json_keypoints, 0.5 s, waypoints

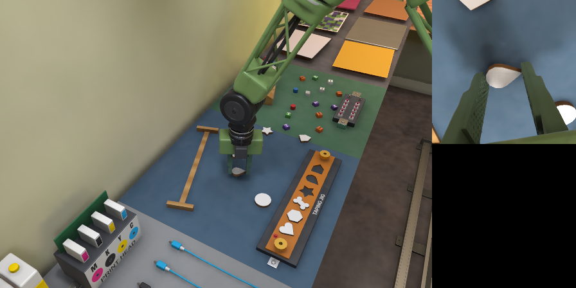R 744 9 19, 0 0 -100, -88 -48 0, 39. Base. Camera 449 649 753, 37 -65 -67, -87 -50 -1
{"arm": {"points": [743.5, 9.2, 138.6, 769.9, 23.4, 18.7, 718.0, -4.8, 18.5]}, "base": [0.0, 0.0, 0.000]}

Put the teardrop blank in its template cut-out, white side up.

{"arm": {"points": [680.1, -14.6, 165.7, 690.8, -12.9, 45.7, 669.8, -15.9, 45.7]}, "base": [0.1, -0.1, 0.000]}
